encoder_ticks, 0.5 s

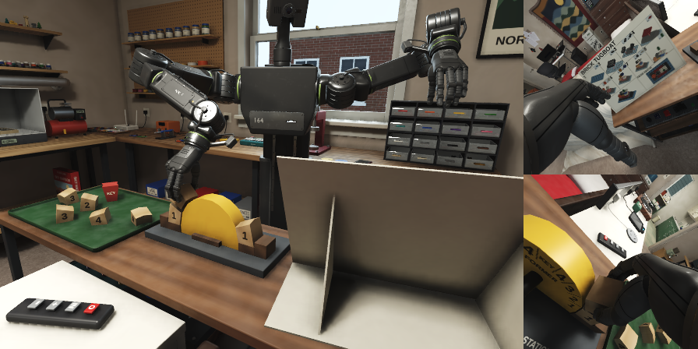R joints 104 31 -122 108 56 -72 100, 541 -134 113, -3 -11 -99, 97 -25 -1, 40, tips 13 12 104, 19 65 105, 5 65 105, -8 35 49, -18 34 44. L joints 48 118 -31 121 106 -61 17, 376 428 342, 0 0 -100, -100 0 0, 81, tips 13 10 103, 18 -89 104, 3 -89 105, -11 -90 102, -24 -88 86. Torso joints 707. Base. Camera 1154 218 353, -93 -24 -27, -25 97 2
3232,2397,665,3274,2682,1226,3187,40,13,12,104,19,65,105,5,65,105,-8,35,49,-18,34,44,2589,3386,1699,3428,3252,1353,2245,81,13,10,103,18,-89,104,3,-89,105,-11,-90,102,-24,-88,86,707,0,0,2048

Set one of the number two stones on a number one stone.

3218,2392,663,3267,2666,1231,3198,26,13,14,104,19,64,106,5,63,105,-8,35,49,-18,34,44,2589,3386,1699,3428,3252,1353,2245,81,13,10,103,18,-89,104,3,-89,105,-11,-90,102,-24,-88,86,707,0,0,2048
